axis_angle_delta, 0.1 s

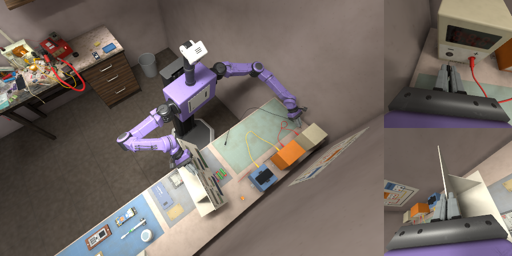R 485 -369 390, 81 9 -58, -27 -82 -50, 7. L 708 490 56, 76 -8 -64, -11 -99 0, 10. Base. Camera 663 -489 1363, -35 26 -90, 68 73 -5

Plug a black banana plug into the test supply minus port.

right position: 0.0 0.0 0.1; rotation: 0.83 -0.56 -0.02 0.2; gripper: 0.0
left position: 0.0 0.0 0.0; gripper: 0.0
base: 0.0 0.0 0.0
